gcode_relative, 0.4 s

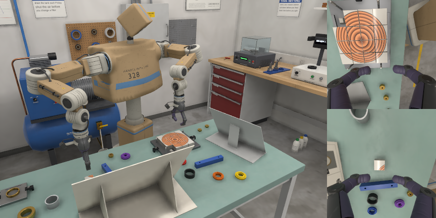R 277 -527 97, 0 0 -100, -93 37 0, 46, tips 0 -32 130, 0 31 131. L 353 30 98, 0 0 -100, -94 34 0, 47, tips 0 32 130, 0 -31 131. Base. Camera 1073 -913 728, -60 68 -41, 75 66 -1

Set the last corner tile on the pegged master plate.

T1 G91 G1 X6.7 Y-0.9 Z-39.0 A0.0 B0.1 C1.0 S46.2
T2 G91 G1 X0.0 Y-0.2 Z0.0 A0.0 B0.0 C0.0 S46.8
